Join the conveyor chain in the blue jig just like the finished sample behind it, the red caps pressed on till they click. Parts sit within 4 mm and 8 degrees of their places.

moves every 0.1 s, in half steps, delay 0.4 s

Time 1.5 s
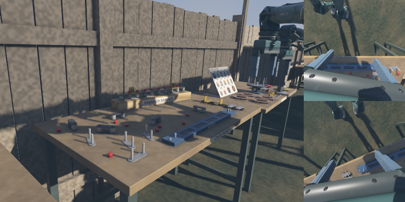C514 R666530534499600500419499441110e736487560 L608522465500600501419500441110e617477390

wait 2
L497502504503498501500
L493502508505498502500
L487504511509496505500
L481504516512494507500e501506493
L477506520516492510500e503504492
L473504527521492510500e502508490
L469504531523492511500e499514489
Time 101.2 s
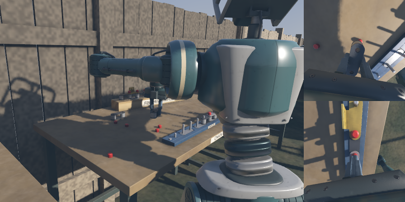C514 R590583549500600500590500456000e649520503 L509581512499600500593501464030e452518461

R596462438 L592494504500524498500
R588468440 L562496502500516500500
R570476451 L528498500500508500500
R548484465 L506498500
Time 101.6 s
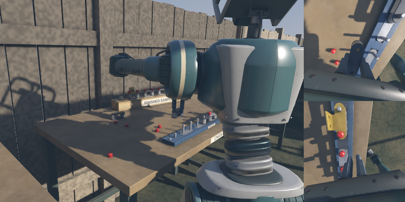C514 R601575542500600500590500456016e660516500 L536580514499600500581500442030e467519479

R523490484
R506496496
hold
hold
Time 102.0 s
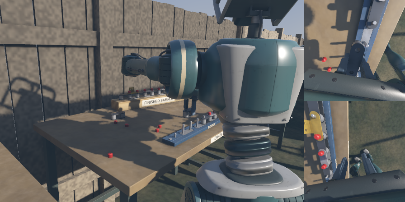C514 R619569530500600501590501455040e680513488 L547580514499600500575500434030e478520487

L513500489
L523500480500498500500
L528504478
L525508482
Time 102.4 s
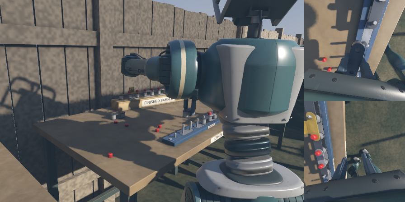C514 R621568529500600500590500456040e683512486 L547580514500600500575500434030e478520487

L515510487
L506510494
L502514498
L500518500
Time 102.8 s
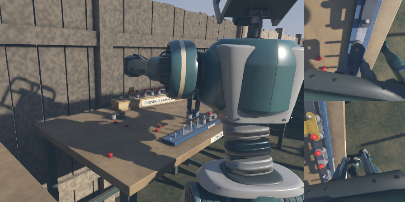C514 R621568529500600500590500456040e683512486 L552581510499600500575500434030e481520488

L500524500
L500530500
L500534500
L500536500
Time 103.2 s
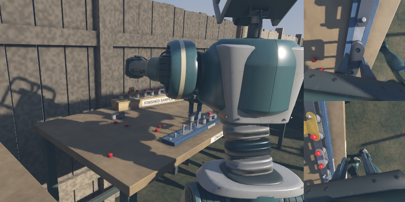C514 R621568529500600500590500456040e683512486 L553584509499600500575500434030e482522489

L500528500
L500518500
hold
hold
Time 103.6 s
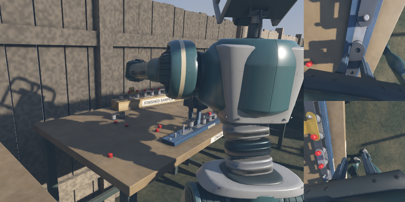C514 R621568529500600500590500456040e683512486 L553592509499600500575500434030e483527489

L500502498500500500516
hold
hold
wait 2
L500502500
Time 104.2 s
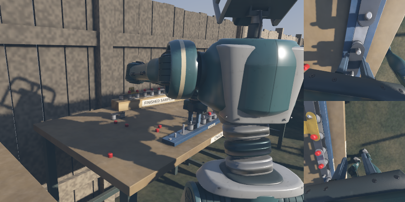C514 R621568529500600500590500456040e683512486 L553595509499600500575501434030e483528488

hold
hold
hold
hold
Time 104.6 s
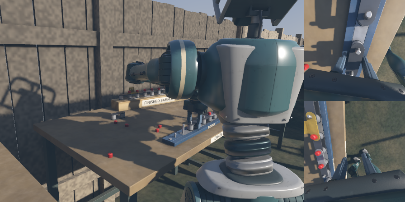C514 R621568529500600500590500456040e683512486 L553595509499600500575501434045e483528488

hold
L500498500
L500490500
L500470500
L494450504
L469448512
L440456524500502500504
L411474536
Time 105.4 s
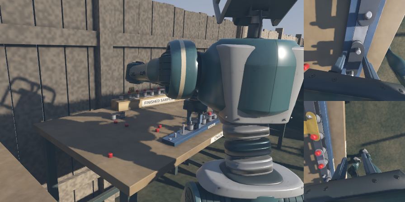C514 R621568529500600500590500456040e683512486 L553594509499600500575500434046e483528488

L393490543500502500500
L385500544500504502500e439486454
L383500546500504502500
L383500546500504500500
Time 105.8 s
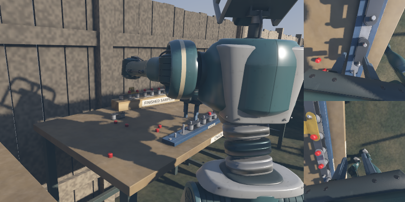C514 R621568529500600500590500456040e683512486 L544583513500600500575500434050e474521484

L383500546
L385500546500504500500
L385500546
L383500546500504502500
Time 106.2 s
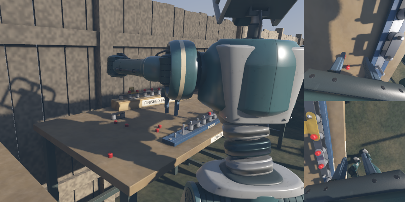C514 R621568529500600500590500456040e683512486 L522582521499600500574500432050e464519476

L385500546
L385500546502504500500
L387502544502504500500
L387506546500504502500
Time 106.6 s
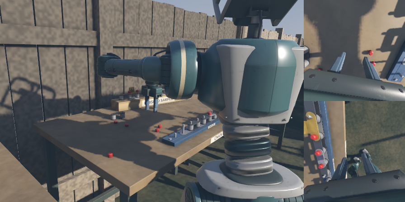C514 R621568529500600500590500456040e683512486 L496582531500600500572499431050e457519468

L395514543500504502500
R500502500 L424528531
L450538521
L479526511
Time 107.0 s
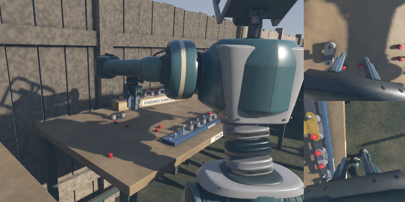C514 R621568529500600500590500456040e683512486 L467582542500600500570500428050e458520469

L496510504
hold
hold
L502512502
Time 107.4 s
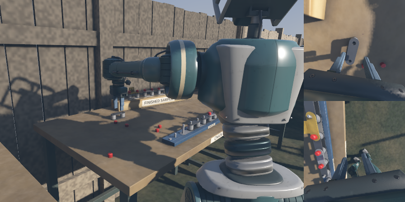C514 R621568529500600500590500456040e683512486 L452587547500600500569500428050e462523474

L502524504
L502536504
L502540502
L500532502
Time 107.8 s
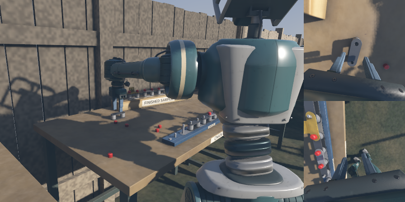C514 R621568529500600500590500456040e683512486 L451589548500600500569500427050e463524474

L500522500
L500510500
hold
L500500500
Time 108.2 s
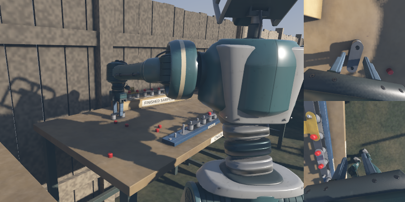C514 R621568529500600500590500456040e683512486 L451596549499600500569500427050e466528476

L500500500500500498460
L500500500500500498460
L500500500500500500460
L500500500500500500460
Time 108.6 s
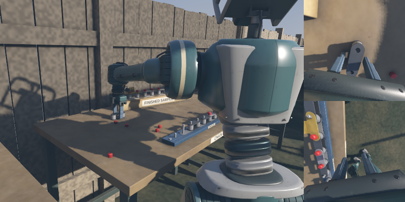C514 R621568529500600500590500456040e683512486 L451598549499600500569500427050e466528477

hold
hold
hold
hold
